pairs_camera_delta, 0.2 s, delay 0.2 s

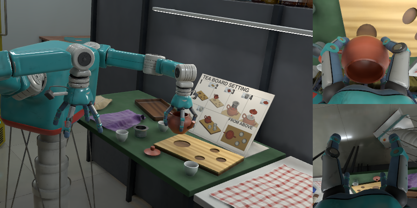R -240 66 1123, -9 95 30, 23 -28 93, 126, tips 0 -73 123, 72 0 123, 0 72 123, -72 0 123. L 93 81 1492, -9 95 30, 99 7 9, 93, tips 0 54 124, 52 0 123, 0 -52 123, -53 0 123. Base. Camera 628, 9 -95 -30

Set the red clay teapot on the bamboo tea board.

R: position x=+0 y=+0 z=+0 | L: position x=+19 y=+41 z=+30 rotation rx=-0.5 ry=+0.5 rz=+0.1 grip=-15 thumb thumb_x=+0 thumb_y=-9 thumb_z=+1 index index_x=-13 index_y=+2 index_z=+0 middle middle_x=-1 middle_y=+12 middle_z=+0 ring ring_x=+13 ring_y=+2 ring_z=+0
